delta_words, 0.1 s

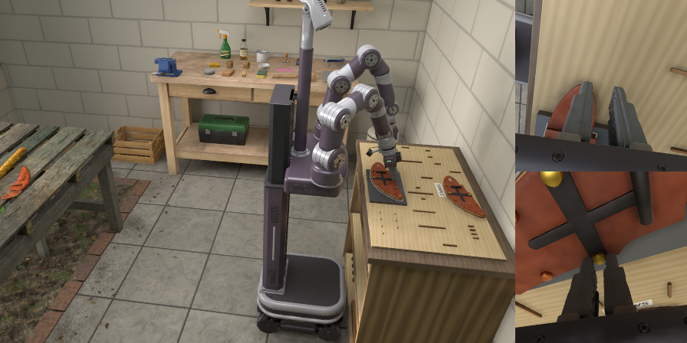R 629 1039 1632, 35 93 -11, 32 -1 95, 13. L 620 1008 1826, 1 100 0, 100 -1 -5, 21. Base. Camera 1097, 0 53 85, 100 -1 0

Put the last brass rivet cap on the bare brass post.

R down 3 near 1 tipaway 0 open 15 L right 0 B500500500
